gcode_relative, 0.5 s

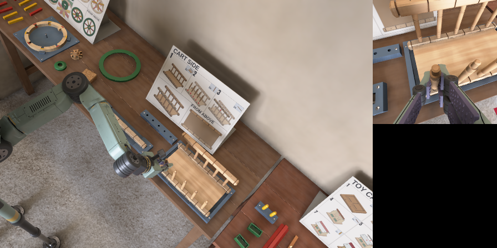R 584 -516 84, 62 -29 -73, -43 -90 0, 10. Base. Camera 128 -698 1213, 50 17 -85, 56 -81 17

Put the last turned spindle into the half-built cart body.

G91 G1 X-0.2 Y1.0 Z-16.7 A0.0 B0.0 C0.0 S0.0
